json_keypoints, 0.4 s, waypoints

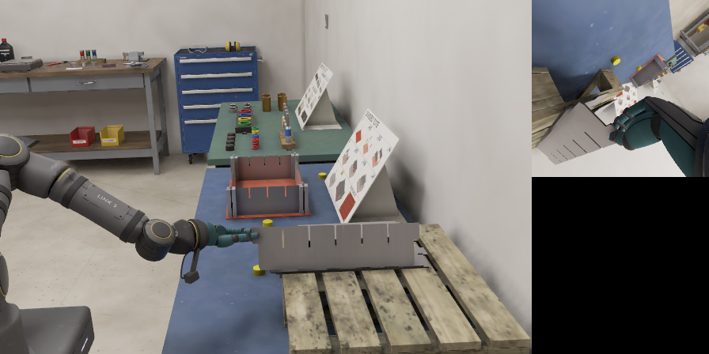R 489 324 956, 100 -1 0, 1 96 -30, 0, tips 13 35 104, 19 45 105, 6 45 105. Base. Camera 490 -741 1444, 3 95 -32, 100 -4 -3
{"arm": {"points": [369.1, 325.4, 956.2, 489.0, 314.8, 958.9, 489.2, 333.9, 952.9], "thumb": [12.6, 34.6, 103.9], "index": [19.5, 45.1, 104.8], "middle": [5.7, 45.2, 105.2]}, "base": [0.0, 0.0, 0.000]}

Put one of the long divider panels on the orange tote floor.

{"arm": {"points": [368.8, 303.8, 959.1, 488.7, 292.7, 959.0, 488.9, 312.7, 958.9], "thumb": [14.6, 49.3, 97.5], "index": [18.4, 38.6, 101.8], "middle": [4.7, 37.3, 101.2]}, "base": [0.0, -0.1, 0.000]}
